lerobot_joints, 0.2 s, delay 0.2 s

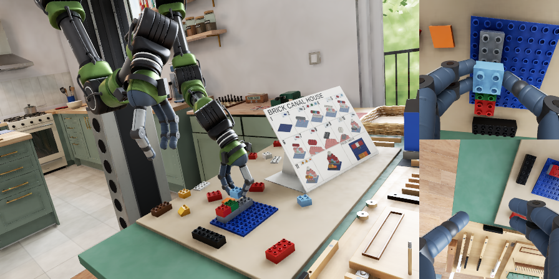R joints 4 21 96 -37 -97 -124, 600 -320 316, 0 0 -100, -33 94 0, 45, tips 0 -32 145, 12 30 146, -12 31 146. L joints -34 16 64 -25 -49 -137, 537 -44 82, -4 0 -100, 100 -3 -4, 25, tips 0 20 144, 12 -22 147, -12 -22 147. Torso joints 813. Base. Camera 1103 -653 467, -70 66 -25, 71 69 -17
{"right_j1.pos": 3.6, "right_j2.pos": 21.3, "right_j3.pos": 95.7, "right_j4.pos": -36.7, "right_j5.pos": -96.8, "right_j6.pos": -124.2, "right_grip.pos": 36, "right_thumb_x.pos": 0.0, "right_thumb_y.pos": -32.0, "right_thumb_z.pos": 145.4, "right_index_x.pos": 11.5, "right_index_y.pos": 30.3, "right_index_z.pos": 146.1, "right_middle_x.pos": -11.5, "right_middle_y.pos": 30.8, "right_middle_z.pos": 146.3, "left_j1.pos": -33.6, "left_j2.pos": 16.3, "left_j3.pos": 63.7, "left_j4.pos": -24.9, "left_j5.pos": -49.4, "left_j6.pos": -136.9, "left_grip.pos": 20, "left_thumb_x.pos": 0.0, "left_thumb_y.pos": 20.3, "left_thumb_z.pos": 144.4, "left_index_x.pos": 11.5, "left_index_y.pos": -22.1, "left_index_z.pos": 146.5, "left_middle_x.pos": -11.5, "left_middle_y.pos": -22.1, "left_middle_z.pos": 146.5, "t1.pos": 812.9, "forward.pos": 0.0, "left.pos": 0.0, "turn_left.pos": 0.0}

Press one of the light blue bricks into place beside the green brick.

{"right_j1.pos": 3.6, "right_j2.pos": 21.3, "right_j3.pos": 95.7, "right_j4.pos": -36.7, "right_j5.pos": -96.8, "right_j6.pos": -124.2, "right_grip.pos": 36, "right_thumb_x.pos": 0.0, "right_thumb_y.pos": -31.7, "right_thumb_z.pos": 144.7, "right_index_x.pos": 11.5, "right_index_y.pos": 30.3, "right_index_z.pos": 146.1, "right_middle_x.pos": -11.5, "right_middle_y.pos": 31.0, "right_middle_z.pos": 146.3, "left_j1.pos": -33.8, "left_j2.pos": 17.5, "left_j3.pos": 58.9, "left_j4.pos": -26.1, "left_j5.pos": -46.0, "left_j6.pos": -135.2, "left_grip.pos": 8, "left_thumb_x.pos": 0.0, "left_thumb_y.pos": -2.4, "left_thumb_z.pos": 134.8, "left_index_x.pos": 11.5, "left_index_y.pos": -0.3, "left_index_z.pos": 138.5, "left_middle_x.pos": -11.5, "left_middle_y.pos": -0.3, "left_middle_z.pos": 138.5, "t1.pos": 812.9, "forward.pos": -0.1, "left.pos": -0.1, "turn_left.pos": 0.0}
